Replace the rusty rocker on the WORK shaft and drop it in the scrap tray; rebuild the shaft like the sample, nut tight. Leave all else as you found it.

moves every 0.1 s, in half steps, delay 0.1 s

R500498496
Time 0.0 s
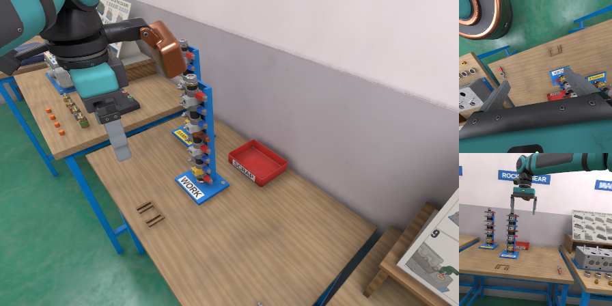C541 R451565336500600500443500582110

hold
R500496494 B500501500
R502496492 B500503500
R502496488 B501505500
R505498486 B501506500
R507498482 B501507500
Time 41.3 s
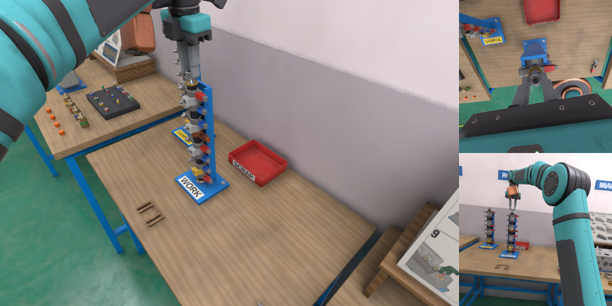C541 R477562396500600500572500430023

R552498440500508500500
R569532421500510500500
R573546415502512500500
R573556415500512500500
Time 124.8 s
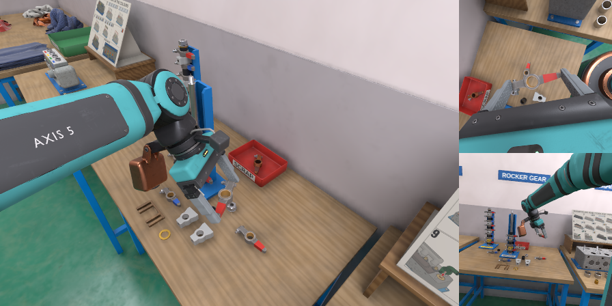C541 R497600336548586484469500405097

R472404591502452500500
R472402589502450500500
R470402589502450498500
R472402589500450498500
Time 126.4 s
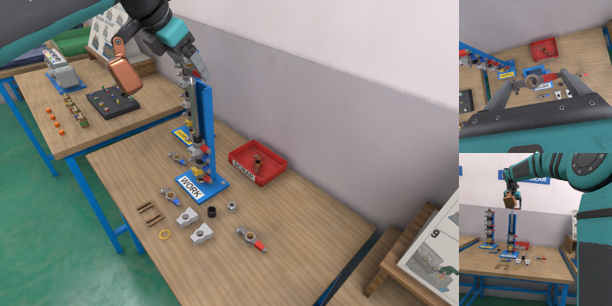C541 R479561396539586533565500424097

hold
R498510496
R498524496500498500500
R498538496
R500546496
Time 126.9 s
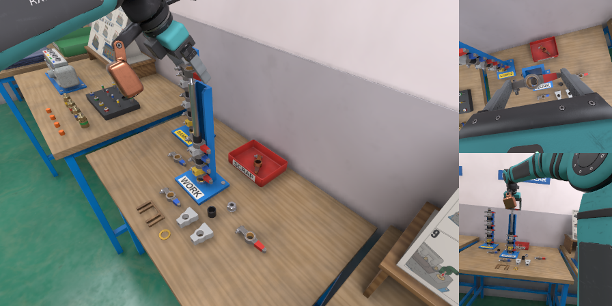C541 R478563395539586533565500424097

R500558496
R500572496
R498588496
R498598496
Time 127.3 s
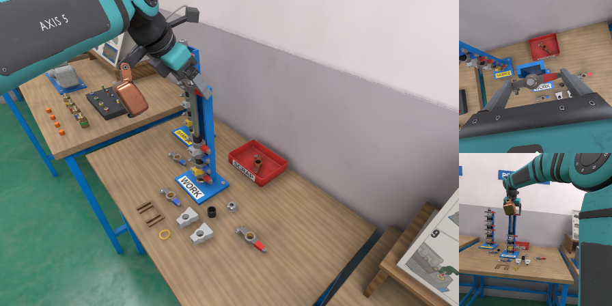C541 R479573395538586534565500424097

R498604496
R498604496
R498594496
R498578496
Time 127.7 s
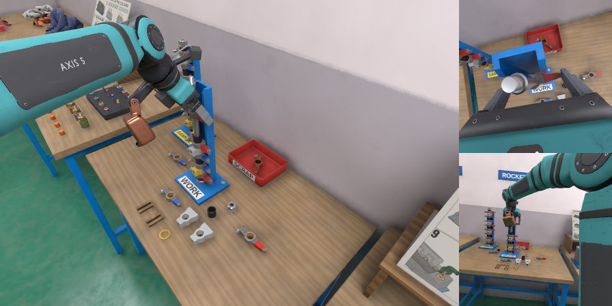C541 R479593395539586534565500424097

R500552496
R500530496
R500512496
hold
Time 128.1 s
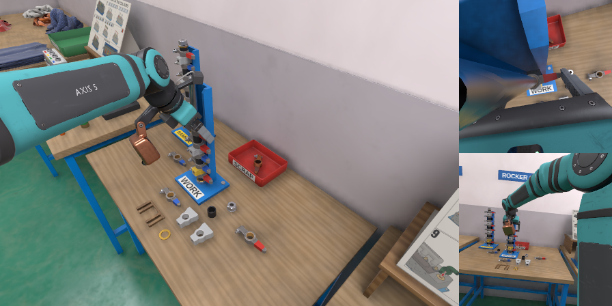C541 R479605395538586534565500424097

hold
R498500498498500500514
hold
hold
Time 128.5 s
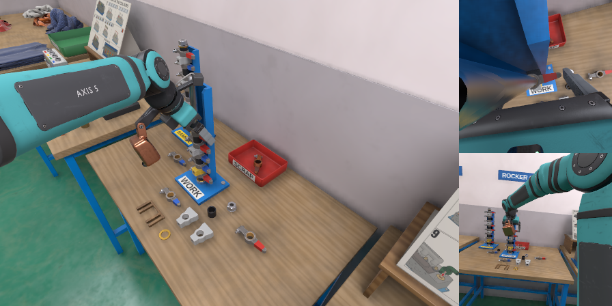C541 R478606395538586533565500424110

R500496496
R496494494
R481484479
R457476462
R434482437
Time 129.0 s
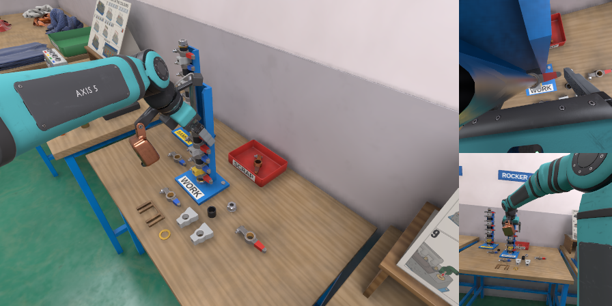C541 R477604394538586533565500424110

R425506423502500500497
R445546418
R475580419500500502483
R499604424
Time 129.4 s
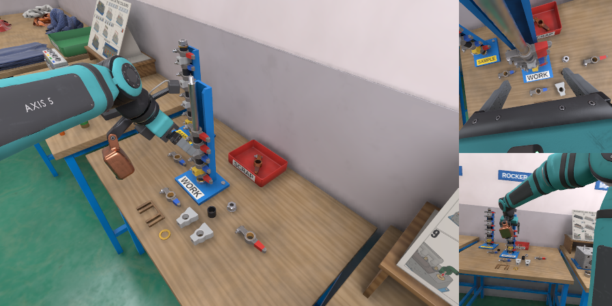C541 R465608380539586534565500424096

R507610426498500502483
R509608426
R509608428498502500482
R509604436
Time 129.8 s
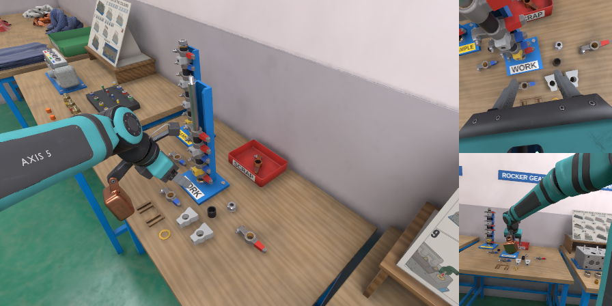C541 R466625369538586533565500424072

R506596448500500502489
R503574468500500502500
R503552482
R500526494
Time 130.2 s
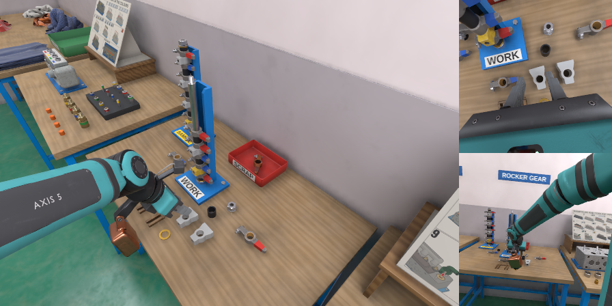C541 R468645359538586533565501424043

hold
hold
hold
R500514498500494500500
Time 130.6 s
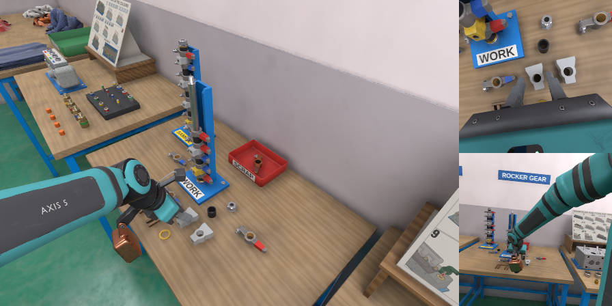C541 R468647359538587532565500424043

R500532498500490500500
R500540498500488500500
R500534498500490500500
R500522496
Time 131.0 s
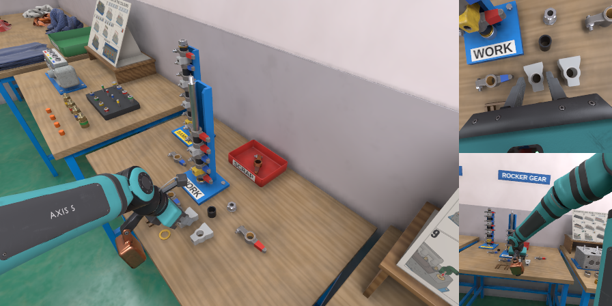C541 R468653359536587534569500427043

R500514496
hold
hold
hold
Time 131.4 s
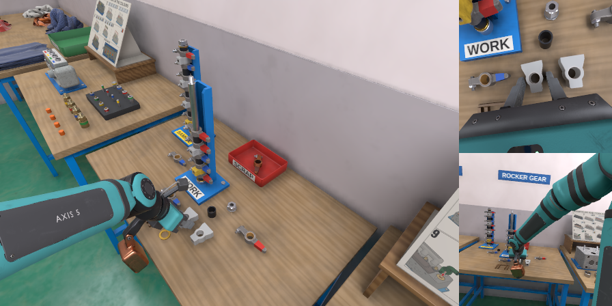C541 R468656359535587535570500429043

R500496500500500500460
R500498500500500500460
R500498498500500500460
R498498498500500500490
R498494498500500500490
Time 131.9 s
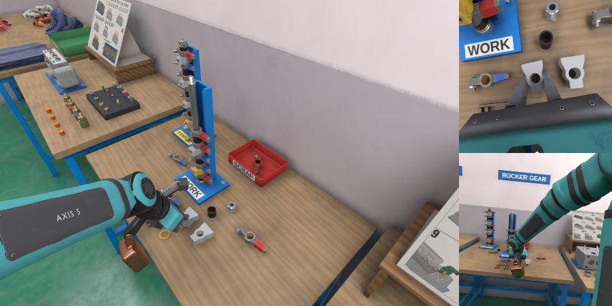C541 R468656359535587535570500429031

R498468498500500500490
R500438500
R500402506
R499382514500502498500
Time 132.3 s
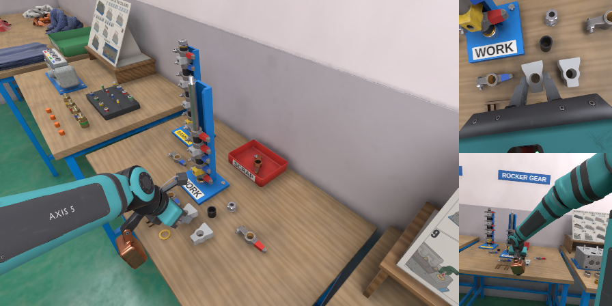C541 R468649359535587535570500429030

R499370524
R499368530502504500500
R501370534
R501370534
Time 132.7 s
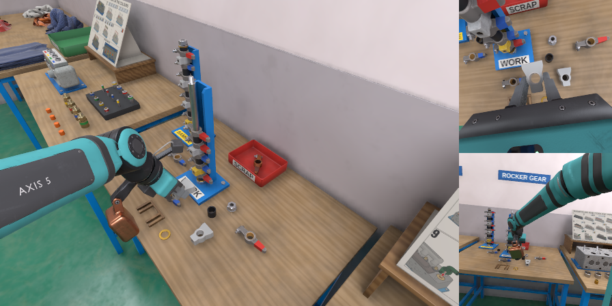C541 R468624365536587534569500428030

R499370534500502498500
R499370534
R499370534500504498500
R501370534
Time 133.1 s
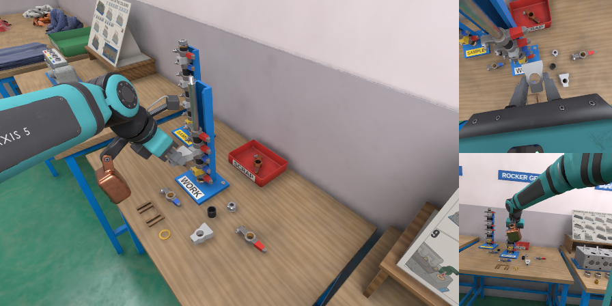C541 R468603370537587534568500427030

R499370534502504500500
R499370534
R499370534
R503372536500502500500
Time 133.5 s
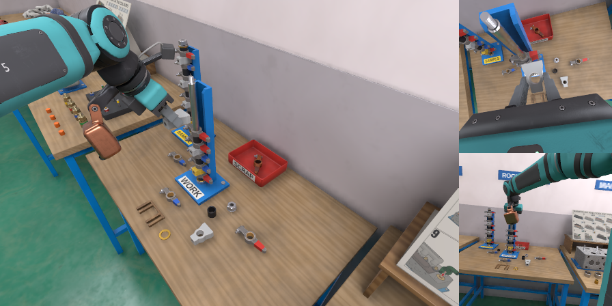C541 R468580377537587533567500425030

R512380547500504498500
R526392561
R541426574
R549464574502502500500
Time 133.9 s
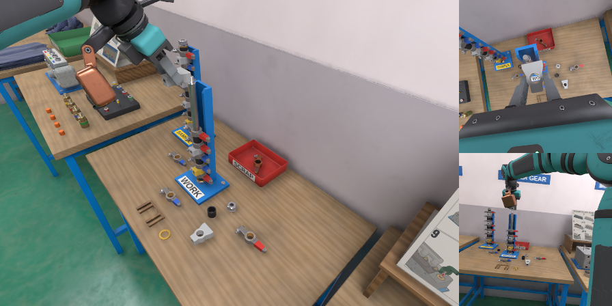C541 R471558388538587532565499424030

R540506554
R521526529
R506522506
hold
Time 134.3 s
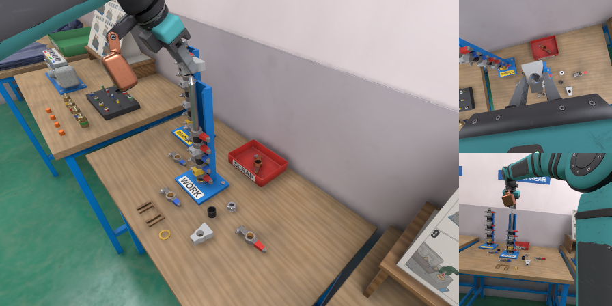C541 R476560396538587532565500424030

R500500496
hold
hold
R500510498
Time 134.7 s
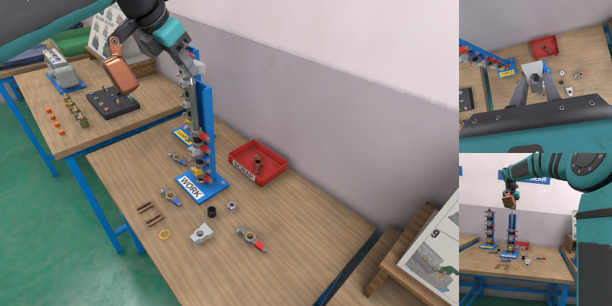C541 R476561396538587532565500424030

R500524496
R500538496
R500542496
R498546498
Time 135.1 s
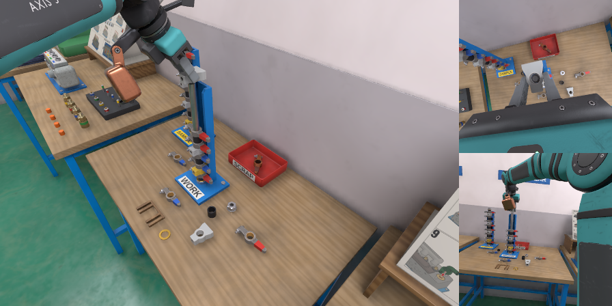C541 R477566396538587532565500424030

R500550498
R500562496
R500578496
R500592496
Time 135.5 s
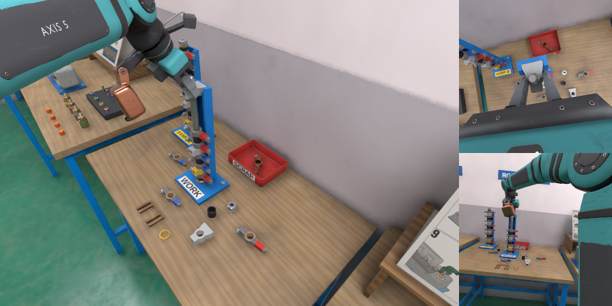C541 R477579396538587532565500424030

R500600498
R498594498
R498580496
R498554496
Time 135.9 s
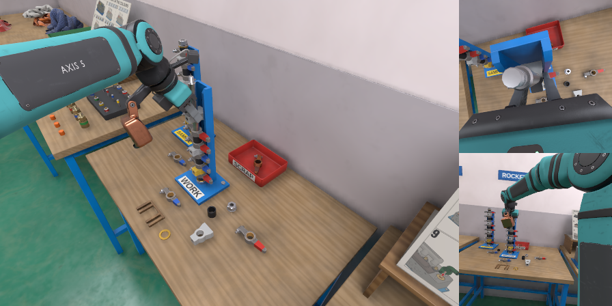C541 R477596396538587532565500424030

R500532496
R500512498
R500502498
R500500498498502500500
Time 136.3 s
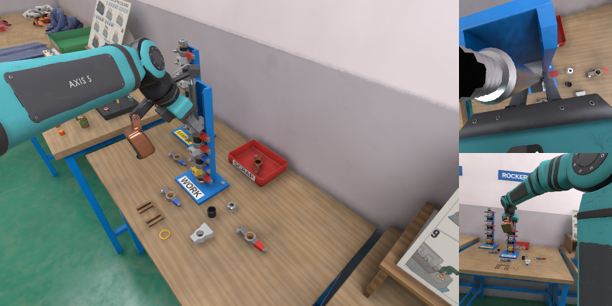C541 R477600396538586533565500424030

hold
hold
R500500498500500500500
R500500498500500500514
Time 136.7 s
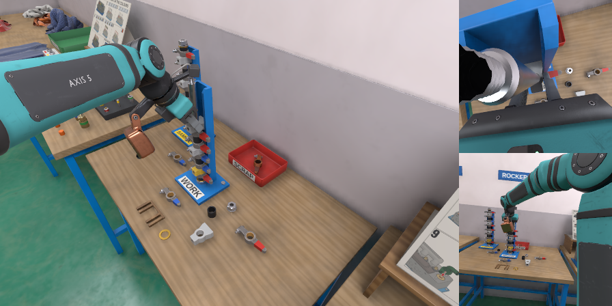C541 R477600396539587532564500423030

R500500498500500500512
hold
R498496496
R494494494
